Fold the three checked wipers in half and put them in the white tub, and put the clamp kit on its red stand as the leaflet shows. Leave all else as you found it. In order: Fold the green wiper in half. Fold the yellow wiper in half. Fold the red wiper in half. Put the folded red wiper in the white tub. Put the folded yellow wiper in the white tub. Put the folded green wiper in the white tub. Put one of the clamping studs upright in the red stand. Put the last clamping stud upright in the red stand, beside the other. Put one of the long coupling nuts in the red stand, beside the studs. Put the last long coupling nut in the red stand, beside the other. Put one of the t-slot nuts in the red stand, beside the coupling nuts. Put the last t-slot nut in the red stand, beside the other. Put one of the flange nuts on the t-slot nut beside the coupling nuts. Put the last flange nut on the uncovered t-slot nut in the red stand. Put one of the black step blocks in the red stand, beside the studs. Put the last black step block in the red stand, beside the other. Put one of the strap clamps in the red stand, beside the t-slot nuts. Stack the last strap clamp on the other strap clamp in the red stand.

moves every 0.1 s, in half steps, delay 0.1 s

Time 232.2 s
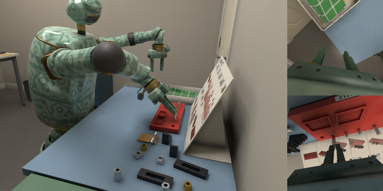C521 R536589442569569480528500596010e476525389 L522575556500600500409500458055e479531614

hold
hold
R498498501
hold
hold
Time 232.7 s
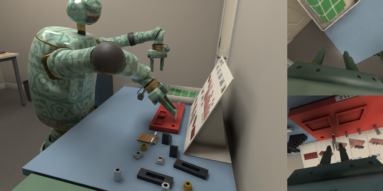C521 R536590442569569480528500596024e476525389 L522575556500600500409500458055e479531614

hold
R492490502
R486480503
R482474505
R482474505
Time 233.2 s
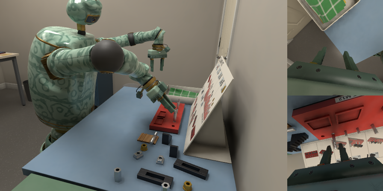C521 R534587443569569480528500596024e475524389 L522575556500600500409500458055e479531614

R485478502
R483480498501502502500
R484482493507506505500
R483486487517512509500
R483490482522516510500
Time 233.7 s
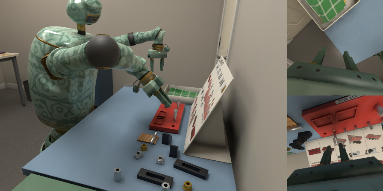C521 R529582442567572480531497595024e472520387 L522575556500600500409500458055e479531614

R484492479522518510500
R484492479520518511500
R484492479520516511500
R485492478520516511500
R485490478522516510500
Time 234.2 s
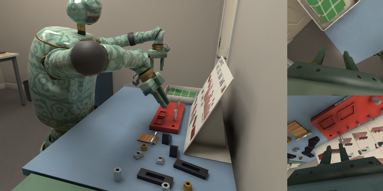C521 R525580437556582486547483587024e465523379 L522575556500600500409500458055e479531614

R485490481521516509500
R484492479520518511500
R485492478520518511500
R485490478520516511500
R485490481519516510500
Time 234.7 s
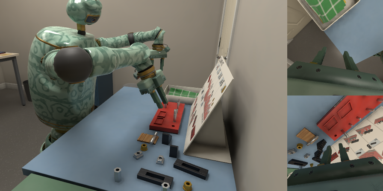C521 R521578431546589495562472574024e457526373 L522575556500600500409500458055e479531614

R485490481520516511500
R485492481522516510500
R486496480522516510500
R486502480520518511500
R487506482521518513500
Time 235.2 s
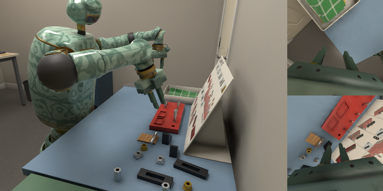C521 R518576425537593507575466557024e448530368 L522575556500600500409500458055e479531614

R490508483523518512500
R489510481522518510500
R489512481522518510500
R490510483523518512500
R490510483523520512500
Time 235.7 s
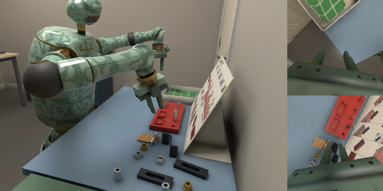C521 R515579420529593521586465536024e441534365 L522575556500600500409500458055e479531614

R490510483523520512500
R490510483520518511500
R490510483522518510500
R490510483523518512500
R490512483523518512500
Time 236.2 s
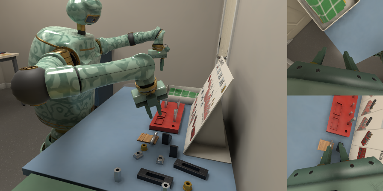C521 R512582416524590535594470513024e435537363 L522575556500600500409500458055e479531614

R492510482523518512500
R492510482523518512500
R492510482522518510500
R491510484522518510500
R493514483523520512500
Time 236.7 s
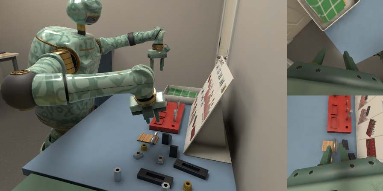C521 R510585411521584550598480492024e429540362 L522575556500600500409500458055e479531614

R494520485523518512500
R498530488520518511500
R500538491520518511500
R501546493519516510500
R503548494518514508500
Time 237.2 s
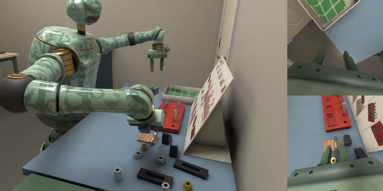C521 R510593408522575563596495473024e426542362 L522575556500600500409500458055e479531614

R502532496513510506500
R500510500504504502500
hold
R497498499
hold
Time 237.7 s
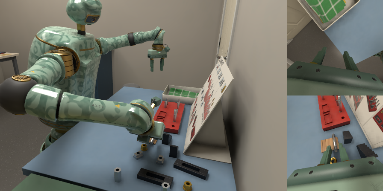C521 R510599407523571567594500467024e427543362 L522575556500600500409500458055e479531614

hold
hold
R498506501
R498512501
R500516500
R500516500
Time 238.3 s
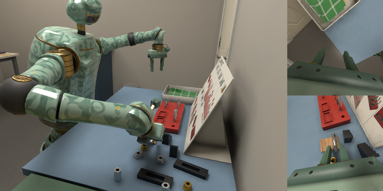C521 R510600407523571567595500467024e427543362 L522575556500600500409500458055e479531614

hold
R498502501
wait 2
R500500500
R500504500
R500506500
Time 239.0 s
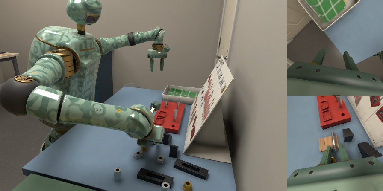C521 R510602407523571567595500467024e428543362 L522575556500600500409500458055e479531614

R500508500
R500506500
R498506501
R498504501
hold
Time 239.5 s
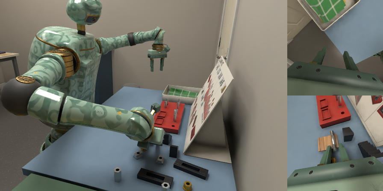C521 R510604407523571567595500467024e428544362 L522575556500600500409500458055e479531614

hold
hold
R499500498500500500475
hold
hold
hold
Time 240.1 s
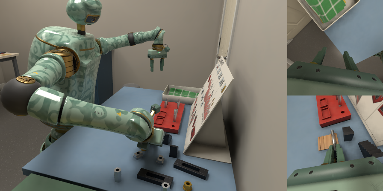C521 R510605407523571567595500468010e428544362 L522575556500600500409500458055e479531614

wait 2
R500490500
R498480501
R498474501
R500474500
R501470502502500499500
R502466503499498498500
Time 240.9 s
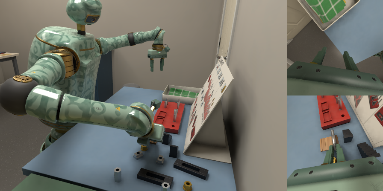C521 R510600407523571567594500467010e427543362 L522575556500600500409500458055e479531614

R502458503493494495500
R505450504485488490500
R504450507481484490500
R506452510480482489500
R507460512478482490500
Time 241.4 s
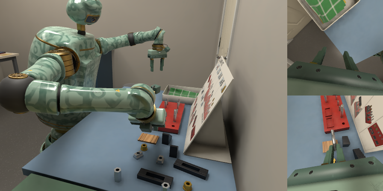C521 R511589408522576561596492475010e427542362 L522575556500600500409500458055e479531614

R505472513478482490500
R505482513477482488500
R503488514479480487500
R504488516479480487500
R504488516478482490500
